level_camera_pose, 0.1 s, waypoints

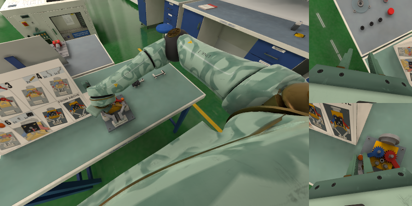R -275 447 265, -48 84 24, 44 0 90, 15. L -622 297 -196, -45 89 6, 11 -1 99, 44. Base. Camera 528, 0 83 55, 100 0 0
R431612316452584524544500590015 L344574201455589506511499599044 B500500500

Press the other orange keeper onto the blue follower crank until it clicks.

R431612316452585523544500590000
